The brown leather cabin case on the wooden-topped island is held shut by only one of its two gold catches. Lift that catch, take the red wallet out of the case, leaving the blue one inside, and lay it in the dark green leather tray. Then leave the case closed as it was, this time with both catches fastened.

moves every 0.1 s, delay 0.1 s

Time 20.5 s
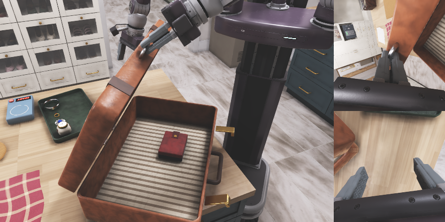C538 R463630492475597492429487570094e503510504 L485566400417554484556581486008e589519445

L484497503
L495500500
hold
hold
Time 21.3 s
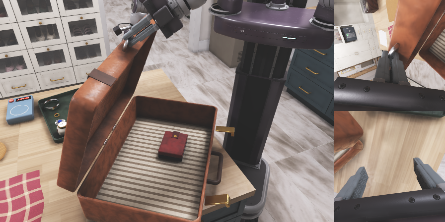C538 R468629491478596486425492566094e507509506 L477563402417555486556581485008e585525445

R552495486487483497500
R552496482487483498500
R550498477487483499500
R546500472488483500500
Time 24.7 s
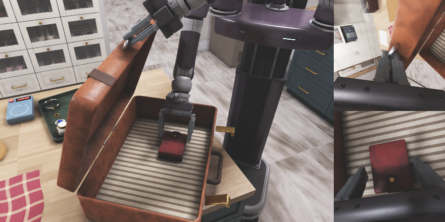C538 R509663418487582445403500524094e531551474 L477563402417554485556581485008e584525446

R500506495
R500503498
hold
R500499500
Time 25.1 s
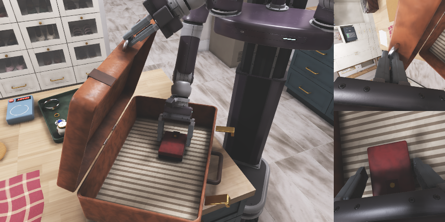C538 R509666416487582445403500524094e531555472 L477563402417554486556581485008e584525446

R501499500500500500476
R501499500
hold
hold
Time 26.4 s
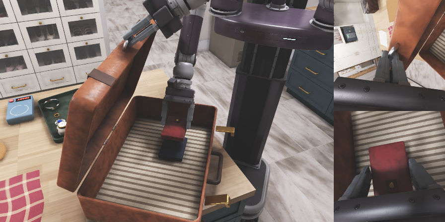C538 R511648422486580442403501524076e533540478 L477563402417554486556581485008e584526445

R507469540496500499500e497465523 Le500501500
R503473543497501499500e494469524 Le500502500
R498477545498501498500
R493482548499502498500
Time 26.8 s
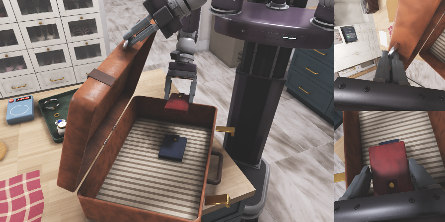C538 R513636437487577438403503525076e533525488 L477563402417554486556582485008e584526445

R489486548
R483491547501503499500
R478496547502504498500
R472500546503504498500
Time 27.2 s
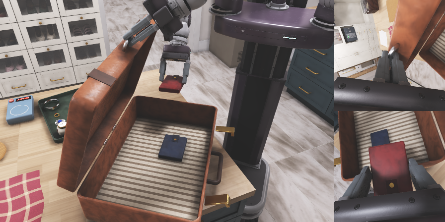C538 R507629461487577437404506528076e528517502 L477563402417554486556582485008e584526445

R468503542504504499500
R463506538504505500500
R460508534504506500500
R457510529505506500500
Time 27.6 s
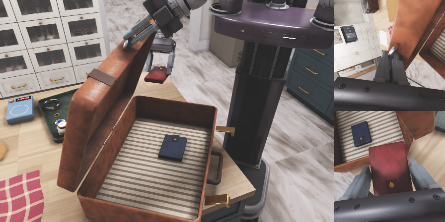C538 R494630477485579441406507533076e518517514 L477563402417554486556582485008e585525445

R454511525505507500500
R451512519505508500500
R450512514505508501500
R448512509504509502500
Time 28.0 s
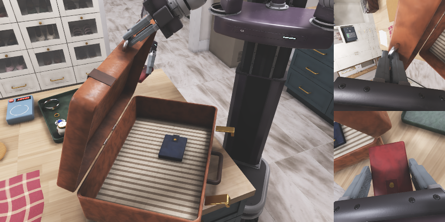C538 R472636489480583449410505544076e507521519 L477563402417554486556582485008e585525445

R448512505503509502500
R447512500503510501500
R448511496503510502500
R449511492502511503500
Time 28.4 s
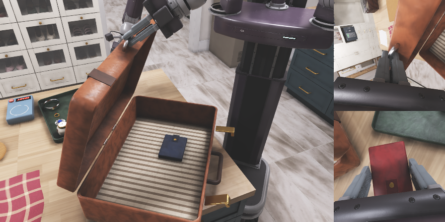C538 R451642490474585455416503554076e497529518 L477563402417554485556581485008e585525446

R450511489501512503500
R451510485500512503500
R451510481499513503500
R452510478498514503500
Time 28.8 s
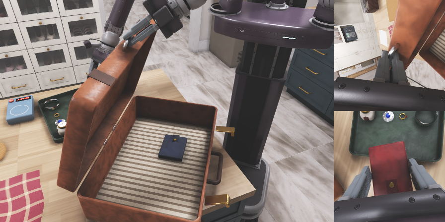C538 R426648485463585463428499569076e489540513 L477563402417554485556581485008e585525446

R455510477497515503500
R464508480497513503500
R475505485497510503500
R487502491
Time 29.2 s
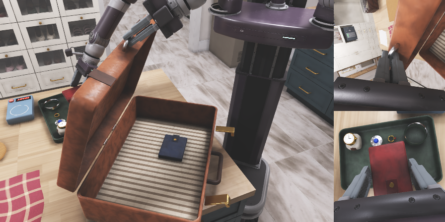C538 R409653476454583468443500582076e483553505 L477563402417554485556581485008e585525446

R496500497499502502500
R499498499
hold
hold
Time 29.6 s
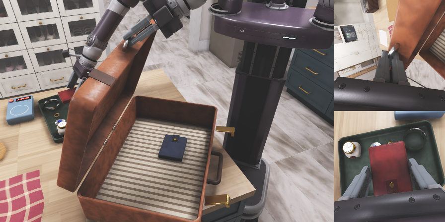C538 R406653475451581468446500584076e483556504 L477563402417554485556581485008e585525446

R501509500
R500518500501500499500
R498522499
R498523499
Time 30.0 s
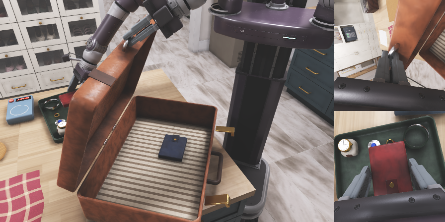C538 R406657475452582469446500584076e483561504 L477563402417554485556581485008e585525446

R498521500
R499519500500501500500
R500514500
R501511500
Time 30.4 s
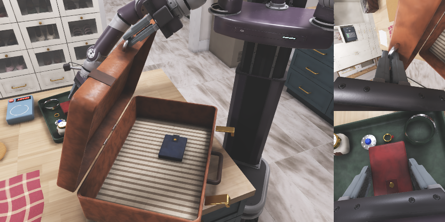C538 R405668475453583469446500584076e484573504 L477563402417554485556581485008e585525446

R501508500
R501505500500500501515
R501502500
hold
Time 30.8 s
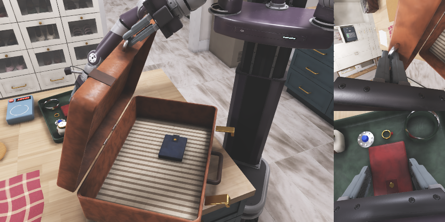C538 R405671475452582469446500584091e485579504 L477563402417554486556581485008e585525445

hold
hold
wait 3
R502498500
hold
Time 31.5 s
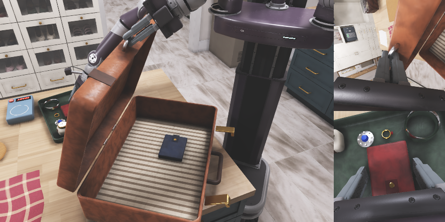C538 R405672475452582469446500584091e485580504 L477563402417554486556581485008e585525445

hold
hold
R502491500 L507504497
R502483500 L516507496
R503474501 L530513492500498501500
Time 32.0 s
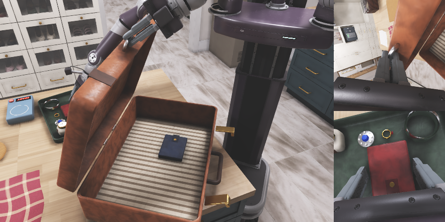C538 R405670475452582469446500584091e485577504 L478563402417554486556582485008e585524445

R505466501 L542520489500497501500
R507460503 L548525488500498501500e525489498
R509456504 L547528488500498501500e522495498
R511454505 L544530489500497501500
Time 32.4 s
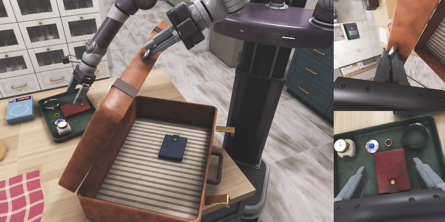C538 R405657475451582469446500584091e482561504 L492569398415550484552584486008e595517445

R511455506 L542533489500497501500
R509463506 L539535490500498501500
R508473504 L537537490500498501500
R505485502 L535539491500497501500
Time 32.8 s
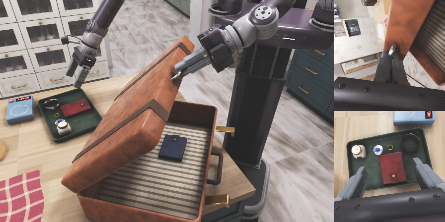C538 R409639477451582469446500584091e484541505 L510582394413547482549586487008e605521444

L532541492499497502500
L529543492499498502500
L527544493500498502500
L524546494499498502500
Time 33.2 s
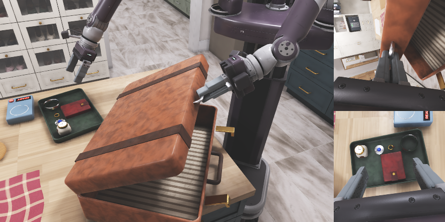C538 R410635478452582469446500584091e485538505 L524599390412543479546588488008e611531442

L521546494499498502500
L518548495499499502500
L515547496499499502500
L511541497499499502500
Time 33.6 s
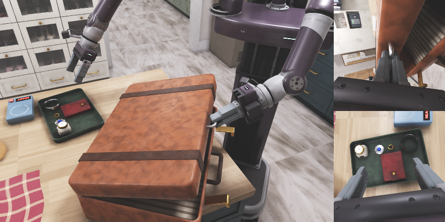C538 R410635478452582469446500584091e485538505 L534619388411539477542590490008e614546438

L508535498499499501500
L505525498499499500500
L504519499499499500500
L503513499
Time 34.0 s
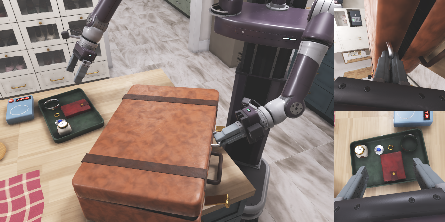C538 R410635477452582469446500584091e485538505 L538635387410537475540591491008e614559435

L502509499499499500500
L501506499
L501504499
L501503499
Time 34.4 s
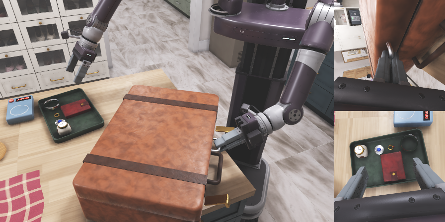C538 R409635478452582469446500584091e485538505 L538640386410536475539592491008e614564435

L501503499499500500500
hold
L501501499499500500513
hold
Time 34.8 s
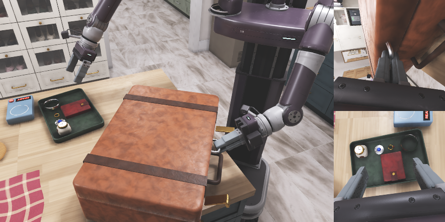C538 R410635478452582469446500584091e485538505 L538641386410536475539592491008e614565435

hold
hold
hold
L501500502
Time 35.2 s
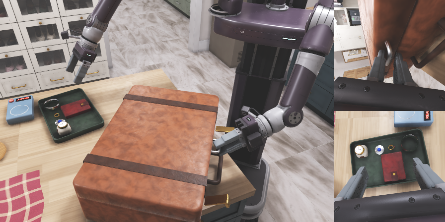C538 R410635477452582469446500584091e485538505 L538641386410536475539592490021e614565435

hold
hold
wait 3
R502499502
hold
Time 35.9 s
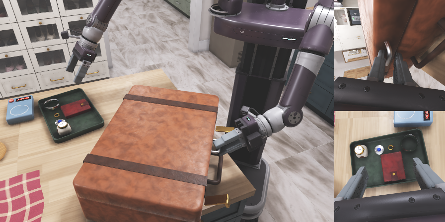C538 R409635477452582469446500584091e485538505 L538641386410535474539592490021e614565435

hold
hold
R511497493500498499495 L507497503
R521495484500496498486 L514496503500500500500
R531492475500493498500 L519495500502498501500
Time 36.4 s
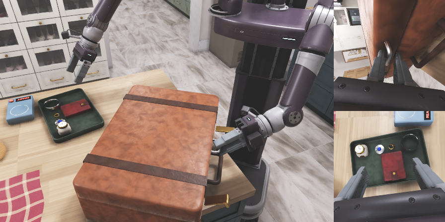C538 R411635476453583469445500584086e486537505 L539641386410536474539591490021e615565435

R540491467501491498491 L521496497505495502497
R543491464501491498500 L515500489512489504500
R543492463501491497491 L508505481517484505500
R542493463501491497500 L505509478519482506500
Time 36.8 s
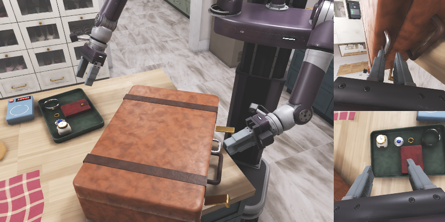C538 R426632463459584465436501577068e492529498 L546640384412535470536593503021e618562434

R542494463500491498491 L504509478520481507500
R542494463500492499500 L504509478521482507494
R542494464501492499491 L505509478521483507493
R542494463501492499500 L505511477521482507500
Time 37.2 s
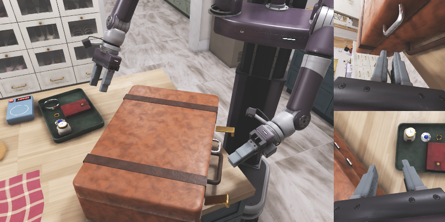C538 R443629446466586461427502568050e500524489 L548645374418538458522589539014e616565432

R541495463501492499491 L504512477521482507500
R540496463501493500500 L503513477521483507500
R541497463500493500490 L503513476521483507496
R541497463500493500500 L504514476520483508500
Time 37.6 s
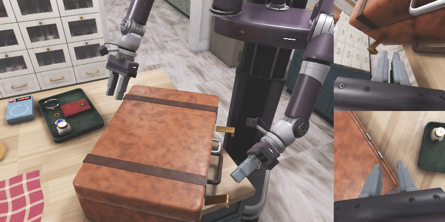C538 R461627429471587459420501560032e510521479 L549650364425545452499572569011e614569428

R541497462500494500491 L504515476520483508495
R541498463500495500500 L504517476520482508500
R541499463500495500494 L504516476519482508500
R540499464500495500500 L503513481515486507500
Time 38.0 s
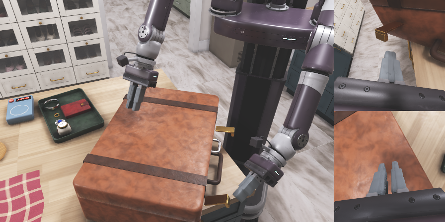C538 R478626412474587457415500552013e519520470 L550658352432552449471546584000e613576423

R538500466500496500495 L502509487510489505500
R530505473499497500500 L502504493505493503500
R519510484499498500500
R509514493
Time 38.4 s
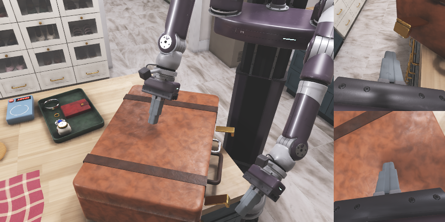C538 R493628397476587456412500547000e527522460 L550662346436556447454528584000e612581420

R503517499
R501514501
R500510502
R501506502
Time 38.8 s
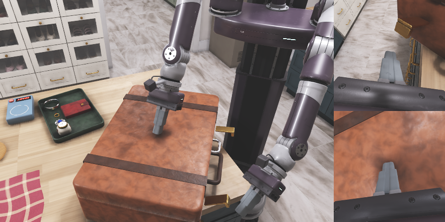C538 R495634395477587456411500546000e528529458 L550662346436556447454528584000e612581420

hold
hold
hold
hold
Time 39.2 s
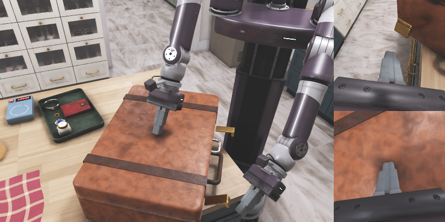C538 R495634395476586455411500546000e529529459 L550662346436555446454528584000e612582420

hold
L499500501
L498500500
hold
hold
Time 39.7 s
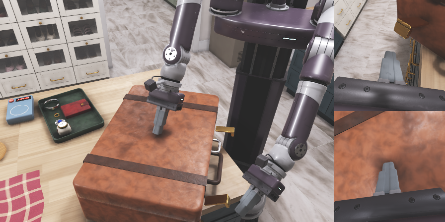C538 R495634395476586455411500546000e529529459 L550662346436555446454528584000e612582420

hold
R501507502 L490499502
R501508502 L481497502
R500510502 L483490502500500499500
R500511502 L489482501
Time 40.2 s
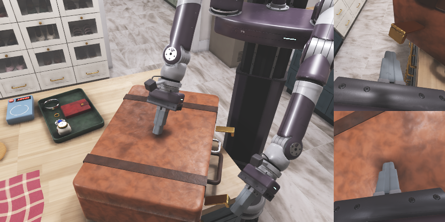C538 R495634395476586455411500546000e529529459 L546662346436555447454528584000e609583421

R500512502 L492476501
R501513502 L493475501
L491475501
L488477502
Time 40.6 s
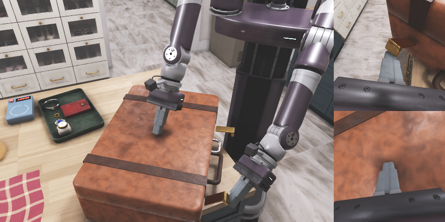C538 R495634395476586454411500546000e529530459 L543654347437556446454529584000e607574421

L485480502
L484486502
L484491502
L485495503
